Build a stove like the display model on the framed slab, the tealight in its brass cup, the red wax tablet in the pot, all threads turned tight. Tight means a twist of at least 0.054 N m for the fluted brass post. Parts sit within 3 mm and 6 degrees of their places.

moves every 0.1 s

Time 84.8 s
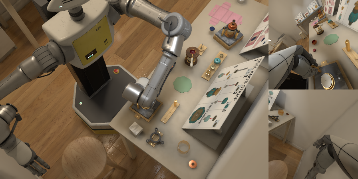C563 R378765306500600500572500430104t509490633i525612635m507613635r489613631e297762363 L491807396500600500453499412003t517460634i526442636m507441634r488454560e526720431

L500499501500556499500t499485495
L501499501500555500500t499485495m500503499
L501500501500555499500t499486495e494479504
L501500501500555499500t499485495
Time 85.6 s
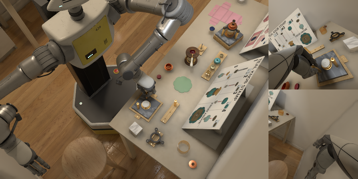C563 R378765306500600500572500430104t509490633i525612635m507613635r489613631e298762363 L491807396500600500410500543003t517461634i526442636m506442634r488454560e527704440

L500499501500554500500t498485495
L501500501500555500500t498485495e526493546
L501500501499552501500t498489496i499506497m500502499
L500499501499541501500t499496499i500502499m500501500
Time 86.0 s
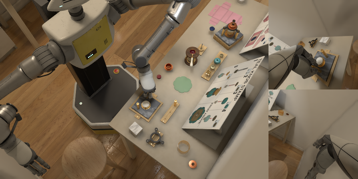C563 R378765306500600500572500430104t509490633i525612635m507613635r489613631e298762363 L491807396500600500474500597003t517461634i526442635m506441635r488454560e537700457

L500499501499526501500t500501500i500499500m500499500
hold
L500500500500499501500t500501500i499499500m500498500
L500500501500491500500i499499500
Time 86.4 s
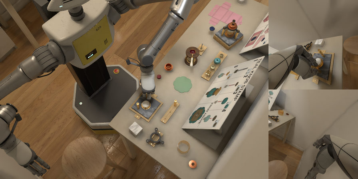C563 R378765306500600500572500430104t509490633i525612635m507613635r489613631e297762363 L491807396500600500489500599007t516463635i526441636m506440635r488454560e539699463

L501500501500485500500t500502500i500497500m500497500e497503488
L500500501500469500500t499506499i500490500m500492500r500501503
L500499501500454500500t499509499i500487499m500491500r500501506e483508460
L499499501500446500500t499505500i500492500
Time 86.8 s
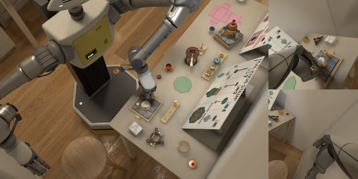C563 R378765306500600500572500430104t509490633i525612635m507613635r489613631e297762363 L491807396499600500440499580023t515470634i525430635m506431635r489455564e536702453

L499499501500444499500t500501500i500498500r501501506e473509453
L499500501501444499500r501501505
L500500501501444499500r501501505
L500500502501444499500t500499500
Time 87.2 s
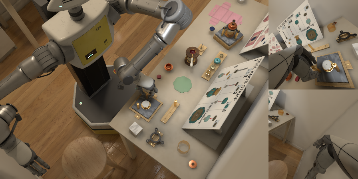C563 R378765306500600500572500430104t509490633i525612635m507613635r489613631e297762363 L491807396499600500402499521024t515469634i526430635m506430635r490456570e526707437

L500500502501445499500e486518476
L499500501500445500500
L499500501500445500500
L500500501501444500500
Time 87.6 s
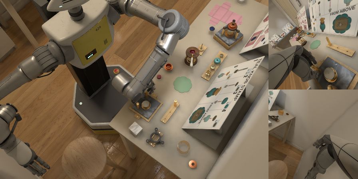C563 R378765306500600500572500430104t509490633i525612635m507613635r489613631e297762363 L491807396500600499423500436023t515469634i525430635m506430635r490456571e523715430

L501500501501444500500
L500500501500445500500
L500500501500444500500e516517510
L500500501500444501500
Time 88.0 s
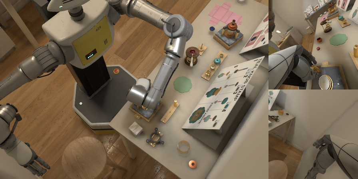C563 R378765306500600500572500430104t509490633i525612635m507613635r489613631e297762363 L491807396501600500493500400023t515469634i525430635m506430635r490456571e528723431

L501500501499444501500
L501499501499444501500
L501499502500444501500e527507533
L500499502500444501500
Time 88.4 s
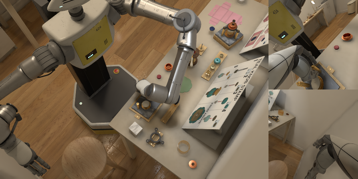C563 R378765306500600500572500430104t509490633i525612635m507613635r489613631e297762363 L491807396501600501560500420023t515469634i525430635m506430635r490456571e539728442

L500499501499444501500t500499500i500501500m500501500
L501499501499444501500t501496500i500505500m500504500
L501499501499444501500
L501499502498444501500t501496500i500505500m500504500
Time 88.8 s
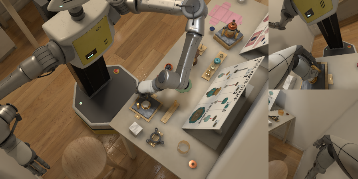C563 R378765306500600500572500430104t509490633i525612635m507613635r489613631e297762363 L491808396501600501600499498015t516465634i526434635m506433635r490456571e549727460

L500499502498444501500t501497500i500505500m500504500e510479542
L500499501498444501500t500497500i500505500m500504500
L500498501499448501500t500497500i500505500m500504500
L500498501498467501500t500499500i500505500m500504500
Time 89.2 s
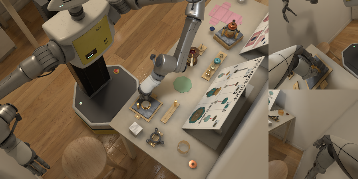C563 R378765306500600500572500430104t509490633i525612635m507613635r489613631e297762363 L491808396500600501574499567008t516463634i526440636m506438635r490456571e550714472

L500498501498487500500t500501500i500506500m500504500
L501499501m500504501
Lt500496499i499502499m500500499
Lt501491498i498504498m500502498r500500498
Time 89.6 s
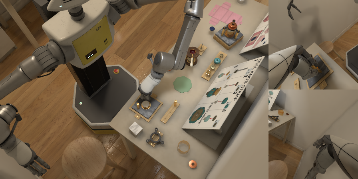C563 R378765306500600500572500430104t509490633i525612635m507613635r489613631e297762363 L491807396500600500571500571006t516464634i526442636m506441636r490456571e548710473

Lt501486496i498507497m500504497r500500497
L500499501500512500500t501490497i498506497m500503498
L500499501500533500500t500491497i498507497r499500497
L500500501500549500500t500491497r499500497
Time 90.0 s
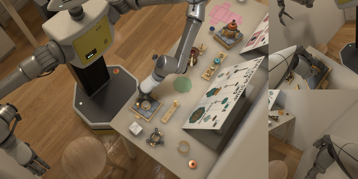C563 R378765306500600500572500430104t509490633i525612635m507613635r489613631e297762363 L491807396500600500584500554004t517461634i525442636m506441634r489456568e551717473

L500499500500555500500t500489497m500504499r500500497
L499499500500556500500t500489497i498509497r500499497
L499499500500556500500t500488496m500505498r500499497
L499499501501556500500t500488496m500505498r500499497
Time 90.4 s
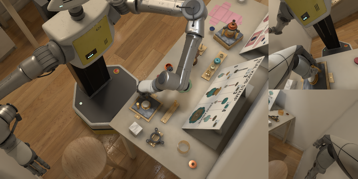C563 R378765306500600500572500430104t509490633i525612635m507613635r489613631e297762363 L491807396500600499595500468003t517461634i526442636m507441635r489455564e549728459

L499500501501556499500t500487496r500499497e474502450
L499500501500556499500t500487496
L499499501500556499500t500487496r500499498
L499499501501556499500t500487496
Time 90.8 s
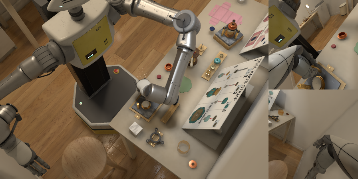C563 R378765306500600500572500430104t509490633i525612635m507613635r489613631e297762363 L491807396499600499542500409003t517461634i526442636m507441635r489454561e539729442

L499500501501556498500t500487496e470488467
L499500501500556498500t500487496
L499500502500556499500t500487496
L500500501500556499500t500487496
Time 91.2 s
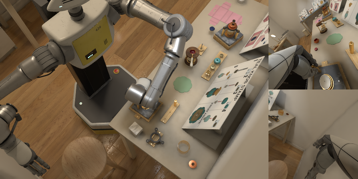C563 R378765306500600500572500430104t509490633i525612635m507613635r489613631e297762363 L491808396499600500463499407003t517461634i526442636m507441635r489454560e529723432

L500499501500556499500t500487496
L500499502500556499500t500487496e487479496
L500500501500555499500t500487496
L500500501500555499500t499487495
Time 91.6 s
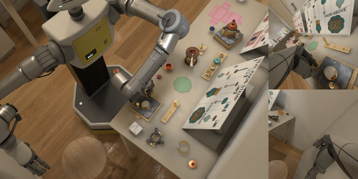C563 R378765306500600500572500430104t509490633i525612635m507613635r489613631e297762363 L491808396499600500407500464003t517461634i526442636m507441635r489454560e524715430

L500499501500555499500t499487495
L500500501500554500500t499487495e508480518
L500500501499554500500t499487496
L500499501499555500500t499486496m500504499
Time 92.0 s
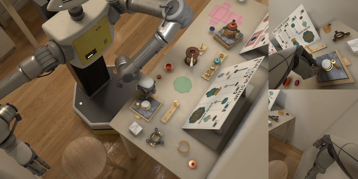C563 R378765306500600500572500430104t509490633i525612635m507613635r489613631e298762363 L491808396500600500409500542003t517461634i526443636m507442634r489454560e527707438

L500499501500555500500t499486496
L500500501500555500500t499486495e525490544
L500500501500554501500t499486495
L500499502499547501500t499493498i499504499m500502499e518492541
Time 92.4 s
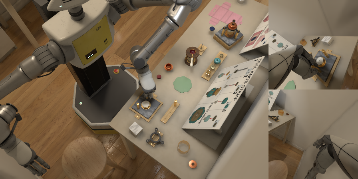C563 R378765306500600500572500430104t509490633i525612635m507613635r489613631e298762363 L491808396500600501467499594003t517461634i526443636m507442635r489454560e538703456

L501500501499533501500t500500501i500499500m500501500
L500500501499518501500t500501500m500499500
L500500501500504501500t500501500
L500500501500495501500i500499500m500498500
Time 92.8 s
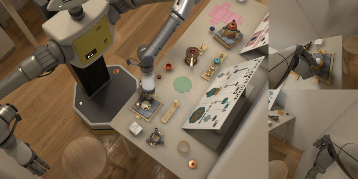C563 R378765306500600500572500430104t509490633i525612635m507613635r489613631e297762363 L491808396500600500488500599007t516463635i526441636m507440635r489454560e540701463

L500499501500489500500t500501500i500499500m500498500
L500500501500477500500t499504500i500495500m500494500r500500501
L500500501500461500500t499508499i500488499m500489499r500502505e488509467
L500500501500449500500t499506499i499488499m500492500r500501506
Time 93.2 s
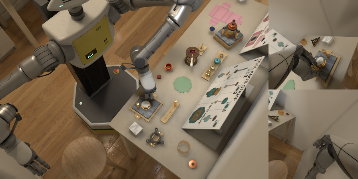C563 R378765306500600500572500430104t509490633i525612635m507613635r489613631e297762363 L491808396499600500449499586020t515469634i526433635m507432634r489455563e538704456

L500499501500444499500t500503500i500493500r500501506e474510451
L500499501500444499500t500499500i500499500r500501506
L499499501501444499500
L499500502501444499500i500501500r500501503e479517465
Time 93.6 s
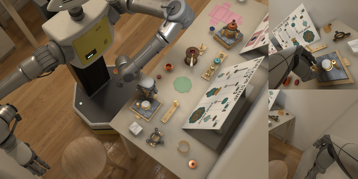C563 R378765306500600500572500430104t509490633i525612635m507613635r489613631e297762363 L491808396499600500402499522023t515469634i526430635m507430635r489456570e529709439

L500500501501444499500
L500500501501444499500
L500500501501444500500
L500500501500444500500e499520491
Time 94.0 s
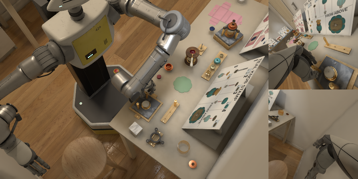C563 R378765306500600500572500430104t509490633i525612635m507613635r489613631e297762363 L491808396500600500417500444023t515469634i526430635m507430635r489457571e525717430

L500500501500444500500
L500499501500444500500
L500500501500444500500
L501500501500444501500
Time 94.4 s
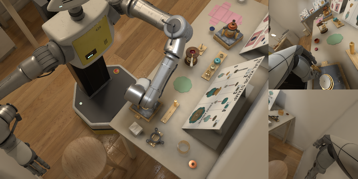C563 R378765306500600500572500430104t509490633i525612635m507613635r489613631e297762363 L491808396501600500483500401023t515469634i526430635m507430635r489457571e529725431

L501500501500444501500
L500499502500444501500e524512525
L500499502500444501500
L501499501500444501500
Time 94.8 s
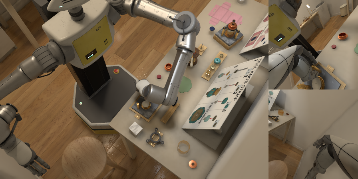C563 R378765306500600500572500430104t509490633i525612635m507613635r489613631e297762363 L491808396501600500560500420023t515469634i526430635m507430635r489457571e539730441

L501499501499444501500
L501499501499444501500t500498500i500503500m500503500e525500544
L500499501499444501500t501496500i500505500m500504500
L500499501499444501500i500505500m500505500
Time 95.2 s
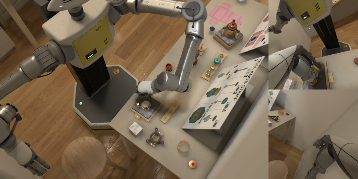C563 R378765306500600500572500430104t509490633i525612635m507613635r489613631e297762363 L491808396501600501597499478019t516467634i526432635m507432635r489457571e549730458

L500499502499443501500t500497500i500505500m500505500
L501498501499443501500t500497500i500505500m500505500
L501498501498444501500i500505500m500505500
L500498501498456501500t500497500i500506500m500505500
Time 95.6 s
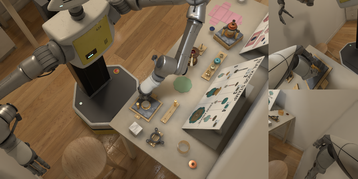C563 R378765306500600500572500430104t509490633i525612635m507613635r489613631e297762363 L491808396501600501578499563008t516463634i526439636m507439635r489457571e551719473

L499497501498478501500t500497501i500501500m500505500
L500498501t500501500i500501499m500500499
Lt501494498i499503499m500502499
Lt501489496i499506498m500504498r500500497
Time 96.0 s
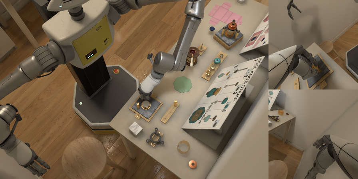C563 R378765306500600500572500430104t509490633i525612635m507613635r489613631e297762363 L491808396500600500570500571006t516462634i526440636m507441635r489457571e550713474

L500499501500512500500t501490497m500504498
L500500501500533500500t501491497m500504498r500500497e510537495
L501500501500549500500t501490497i498506498r500500497
L500500501500555500500t501489497m500505498r500500497
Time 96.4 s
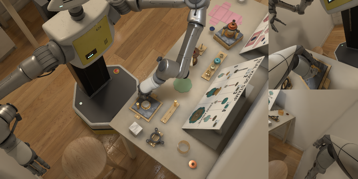C563 R378765306500600500572500430104t509490633i525612635m507613635r489613631e297762363 L491808396500600500596500527004t517461634i526441635m507441635r489457566e552724472

L499500501500556500500t501488496i498507497r500500497
L499499501501556500500t501488496i498508497m499506497r500499497
L500499501501555500500t501488496r500499497
L499500501501555499500t501488496r500499497
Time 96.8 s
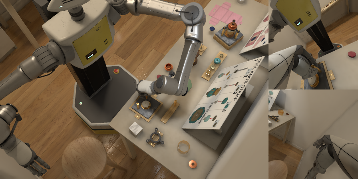C563 R378765306500600500572500430104t509490633i525612635m507613635r489613631e297762363 L491808396499600499586500449003t517460634i526442635m506442635r489456563e548732455

L499500501500556499500t501488496r500499498e472497453
L499499501500556499500t501488496m500505498
L499499501501555498500t500488496r500498499
L499499501501555498500t500488496
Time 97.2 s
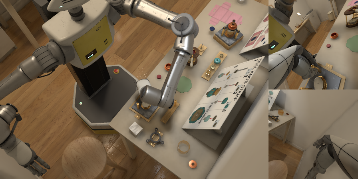C563 R378765306500600500572500430104t509490633i525612635m507613635r489613631e297762363 L491808396499600500523500403003t517461634i526442635m506442635r489454561e537730439

L499499501500556499500t500488496
L500499502500556499500t500488496e477483480
L500499502500556498500t500488496
L500499501500556498500t500488496
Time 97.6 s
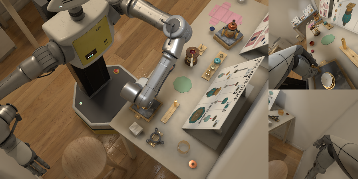C563 R378765306500600500572500430104t509490633i525612635m507613635r489613631e297762363 L491808396499600500454500411003t517461634i526442635m506442635r489453560e528724431

L500499501500556499500t500487496m500504498
L500500502500556499500t500488496e493478501
L500499501499556499500t500488496
L500499501500555500500t500487496
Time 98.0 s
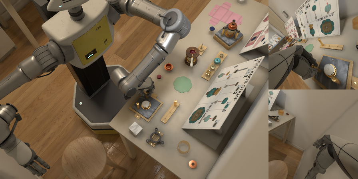C563 R378765306500600500572500430104t509490633i525612635m507613635r489613631e297761363 L491808396500600500401500483003t517461634i526442635m506442635r489453560e525716431

L501499501500555500500t500487496
L501499501499555500500t500488496e512482525
L500499501499554500500t500487496
L500499502500555500500t499487496
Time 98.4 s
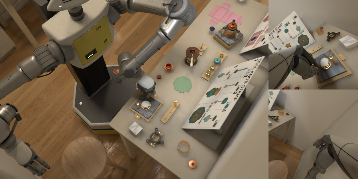C563 R378765306500600500572500430104t509490633i525612635m507613635r489613631e297762363 L491808396500600501419500559003t517461634i526442635m506442635r489453560e531708442

L500500501500555500500t499487496e526489545
L501500501499555501500t499487496
L501499502499547501500t500493498i499503499m500502499
L501499501499533501500t500499500i500499500m500499500e509493528
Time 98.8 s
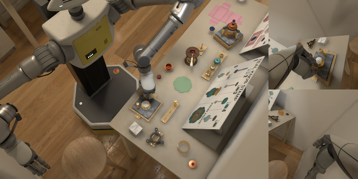C563 R378765306500600500572500430104t509490633i525612635m507613635r489613631e297762363 L491808396501600500480500598003t517461634i526441635m506442635r489453560e541704460

L500499500499518501500t500501500
L500499501499504501500t500501500m500499500
L501500501500495501500t500501500i500499500m500499500
L501500501500489500500m500499500
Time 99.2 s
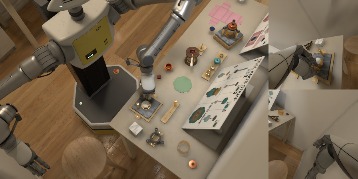C563 R378765306500600500572500430104t509490633i525612635m507613635r489613631e297762363 L491808396500600500485500599007t516463634i526440635m506440635r489453560e542703463

L500500501500478500500t499505500i500494500m500494500
L500500501500461500500t499508499i501488499m500490500r500502505e488509466
L500500501500449500500t499507500i500489500r500503507
L499499501500444499500t500503500i500495500r500503507e474510449
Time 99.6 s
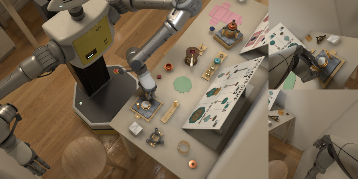C563 R378765306500600500572500430104t509490633i525612635m507613635r489613631e297762363 L491808396499600500433499574025t515470634i526429635m506431635r489456566e538707452

L499499501500444499500t500499501m501499501r500501506
L499499501501444499500t500498500
L499500502501444499500e479517465
L500500502501444499500r500500501
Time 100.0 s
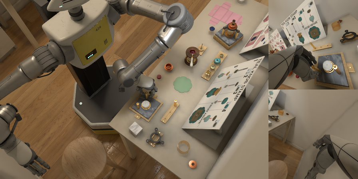C563 R378765306500600500572500430104t509490633i525612635m507613635r489613631e298762363 L491808396500600499400500501023t515469634i526430635m507430636r489456571e528713436

L500500501501445499500
L499500501501445500500e489512484
L499500501500444500500e491506489
L500499501500444500500
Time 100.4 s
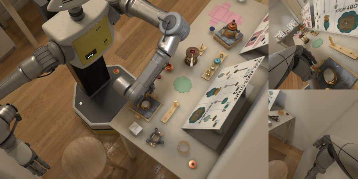C563 R378765306500600500572500430104t509490633i525612635m507613635r489613631e297762363 L491808396500600500423500436023t515469634i526430635m507430636r489457571e524718430

L500500501500444500500
L501500501500444501500
L501500501500444501500e518516513
L500500501500444501500
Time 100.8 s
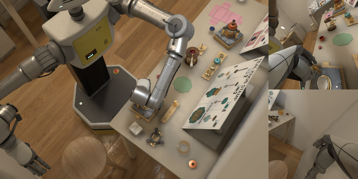C563 R378765306500600500572500430104t509490633i525612635m507613635r489613631e297762363 L491808396500600500493500400023t515469634i526430635m507430636r489457571e530725433

L500499501500444500500
L500499501499444501500e529518531
L501499501499444501500
L501500502499444501500
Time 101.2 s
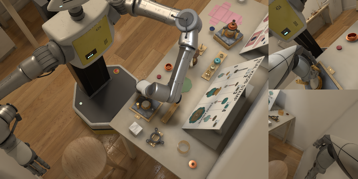C563 R378765306500600500572500430104t509490633i525612635m507613635r489613631e297762363 L491808396501600500574499433023t515469634i526430635m507430636r489457571e541730445

L500499502499444501500t500497500i500502500m500504499
L500499501499443501500t501496500i500504500m500506499
L500499501499443501500t501496500m500505500
L501499501499444501500t501496500i500504500m500504500e513484543
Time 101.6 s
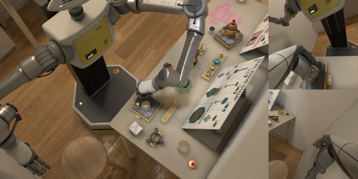C563 R378765306500600500572500430104t509490633i525612635m507613635r489613631e297762363 L491809396502600501600498509014t516465634i526433635m507436635r489457571e551729463

L501498501498444501500t501496500i500504500m500504500
L500498501498444501500i500504500m500505500
L499498501498456502500t501496500i499504500m500505500
L500497501498478501500t500501500i499504500m500499500
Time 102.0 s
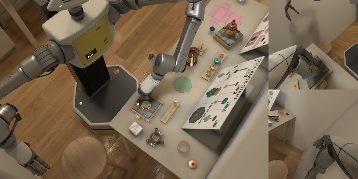C563 R378765306500600500572500430104t509490633i525612635m507613635r489613631e297762363 L491808396500600501572500570008t516463635i526438635m507440636r489457571e550715473

Li500504501
Li500504500m500499499
Lt500496499i500501499m500502499
L499500502500512500500t501491498i499502498m500505499r500500499
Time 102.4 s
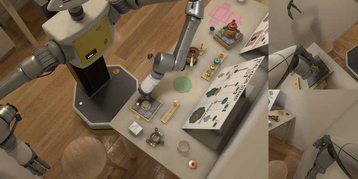C563 R378765306500600500572500430104t509490633i525612635m507613635r489613631e297762363 L491808396500600500572500570007t516462634i526440636m507439635r489457571e550713474

L499500502500533500500t501490497i499504498m499505498r500500497
L501500501500549500500t501490497
L500500501500555501500t501488497i499505499m499505498r500500497
L499500500501556500500t501488496i498506498m500506497r500500497e490523457
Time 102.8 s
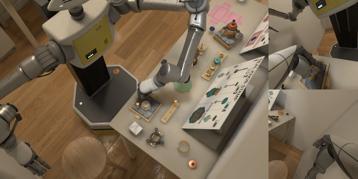C563 R378765306500600500572500430104t509490633i525612635m507613635r489613631e297762363 L491808396500600500599500517004t517460634i526440635m506440635r489456568e553729469

L499500500501555500500t501486495i498507497m500508497r500500497
L499500501500555500500t501484494m500508496r500499497
L499500501500556499500t501482494i498508497m500509496r500499497
L499500501500556499500t501482493r500499497e472496453
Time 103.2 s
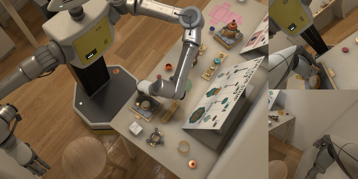C563 R378765306500600500572500430104t509490633i525612635m507613635r489613631e297762363 L491808396499600499574500433003t517460634i525441635m507441635r489455563e545733450

L499500501501556499500t501482493r500499497
L499500501501556498500t501482494
L499500502500555498500t500482494r500499498
L499500502500556498500t500482494r500499499
